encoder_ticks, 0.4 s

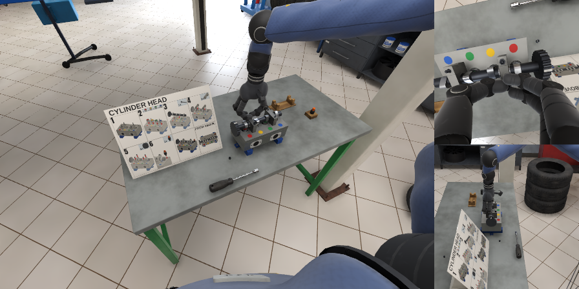R joints 107 46 -115 107 -75 8 60, 739 -295 976, 0 0 -100, 1 100 0, 0, tips 0 -9 158, 15 2 157, -15 14 161. Torso joints 728. Base. Head -12 49. Camera 131 -23 1541, 64 -13 -76, -21 -98 0
3267,2569,744,3267,1196,2134,2736,0,0,-9,158,15,2,157,-15,14,161,728,0,0,2048,1912,2605

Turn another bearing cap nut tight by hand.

3252,2567,767,3261,1182,2129,3040,8,0,-18,158,15,16,160,-15,16,160,728,0,0,2048,1912,2605
